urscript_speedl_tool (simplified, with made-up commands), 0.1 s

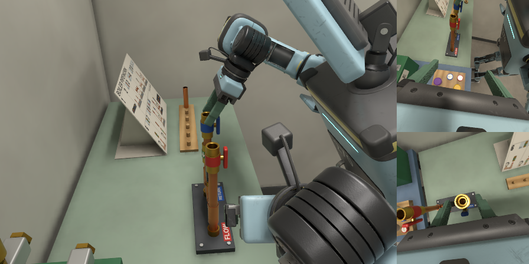R 14 406 757, -50 87 -3, -5 0 100, 58. L 93 330 327, 0 67 75, 100 0 0, 110. Base. Camera 698, -2 52 86, 100 3 0

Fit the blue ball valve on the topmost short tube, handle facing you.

right: speedl(in_tool([-0.058, 0.043, -0.173, 0.00, 0.00, 0.00]), a=5)
right: rq_move(121)
left: speedl(in_tool([0.000, 0.000, 0.000, 0.00, 0.00, 0.00]), a=5)
left: rq_move(0)
set_base([0.000, 0.000, 0.00])
